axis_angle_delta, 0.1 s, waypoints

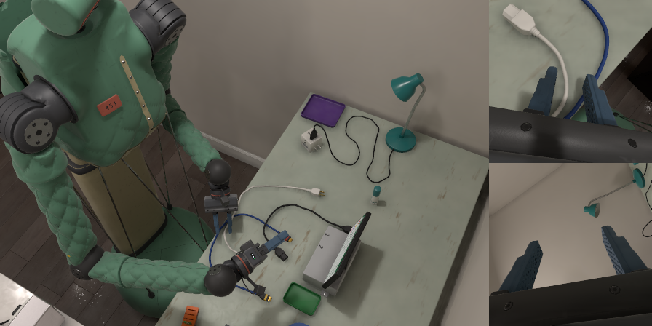R 685 34 322, 27 96 4, -28 12 -95, 72. L 432 43 61, 44 -47 -77, -74 -67 -1, 32. Camera 1088 -504 1663, -40 41 -82, 77 63 -6

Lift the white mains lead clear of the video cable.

right position: -0.1 0.1 0.0; rotation: -0.33 -0.94 -0.08 4.2; gripper: 6.9
left position: 0.2 -0.2 -0.7; rotation: -0.27 -0.90 0.35 0.1
